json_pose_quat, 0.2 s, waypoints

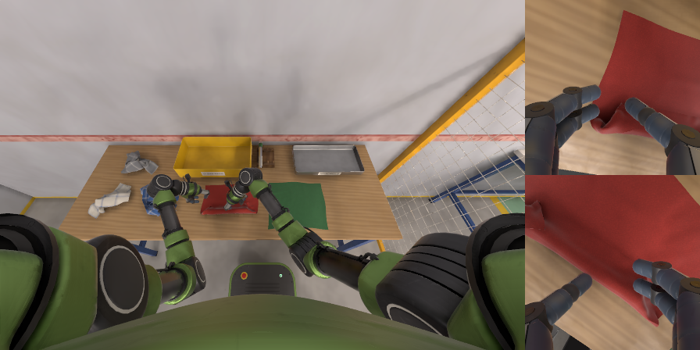R 441 136 66, 10 16 -98, 67 -74 -5, 43, tips 0 -31 145, 12 30 147, -12 29 147. L 468 310 74, 14 -7 -99, 25 -96 10, 26, tips 0 22 146, 12 -21 147, -12 -21 147. Base. Head 0 58. Camera 102 1 882, 53 0 -85, 0 -100 0
{"right": {"position": [0.441, 0.136, 0.066], "rotation": [0.059, -0.929, -0.357, -0.077], "gripper": 0.043, "thumb": [0.000, -0.031, 0.145], "index": [0.012, 0.030, 0.147], "middle": [-0.012, 0.029, 0.147]}, "left": {"position": [0.468, 0.310, 0.074], "rotation": [0.044, 0.988, 0.131, 0.064], "gripper": 0.026, "thumb": [0.000, 0.022, 0.146], "index": [0.012, -0.021, 0.147], "middle": [-0.012, -0.021, 0.147]}, "base": [0.000, 0.000, 0.000], "head": [-0.001, 1.014]}

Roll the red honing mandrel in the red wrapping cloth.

{"right": {"position": [0.438, 0.144, 0.065], "rotation": [0.057, -0.892, -0.438, -0.092], "gripper": 0.046, "thumb": [0.000, -0.032, 0.145], "index": [0.012, 0.031, 0.147], "middle": [-0.012, 0.031, 0.147]}, "left": {"position": [0.469, 0.321, 0.077], "rotation": [0.052, 0.989, 0.114, 0.077], "thumb": [0.000, 0.021, 0.146], "index": [0.012, -0.020, 0.147]}}
